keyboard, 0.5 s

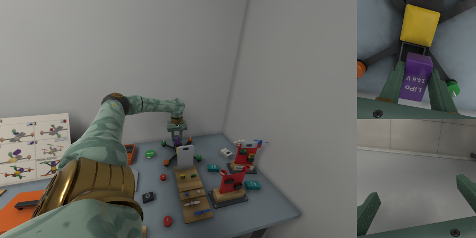R 439 364 -276, 0 100 0, -50 0 86, 110. L -10 426 587, 0 100 0, -98 0 -21, 33. Base. Head 60 26. Camera 501, 0 44 90, 100 0 0

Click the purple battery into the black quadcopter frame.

L> d10 f1 s3 x33
